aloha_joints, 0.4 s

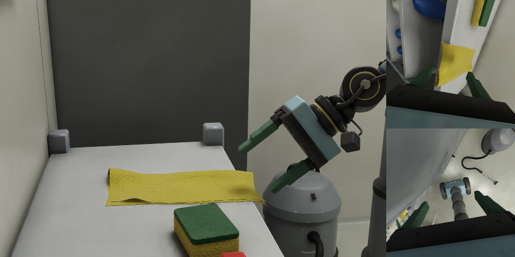R joints 87 13 -78 105 -89 102 -87, 356 12 1293, 0 0 -100, 0 -100 0, 110. L joints -55 -9 32 122 -2 -21 119, 112 481 996, 57 55 -61, 44 42 79, 79. Torso joints 551. Camera -294 1190 1314, 59 -76 -29, -79 -61 -1
[-0.956, -0.149, 0.557, 2.136, -0.040, -0.373, 2.081, 0.72, 1.526, 0.220, -1.362, 1.841, -1.560, 1.774, -1.524, 1.00, 0.551]

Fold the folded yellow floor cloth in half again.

[-0.871, -0.188, 0.563, 1.983, -0.122, -0.240, 2.091, 0.72, 1.524, 0.222, -1.363, 1.842, -1.562, 1.773, -1.525, 1.00, 0.552]
